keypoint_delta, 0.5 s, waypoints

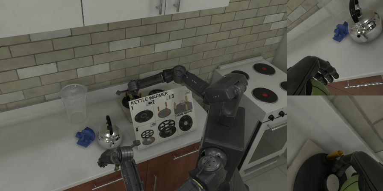R -22 1169 1387, 19 98 6, -28 0 96, 49, tips 15 15 124, 23 81 125, 6 78 125, -10 41 62, -21 39 56. L -106 1075 763, 1 100 0, 74 -1 -67, 42, tips 15 -18 124, 21 -75 126, 4 -76 125, -13 -76 122, -28 -78 109. Base. Camera 1206, 3 63 78, 100 -5 0

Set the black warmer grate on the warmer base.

R504444501500500494498500503t500497499i500501500m500503500r500499503l500499504 L500500500504500497497500503t500500500i500500500l500501500 B500500500
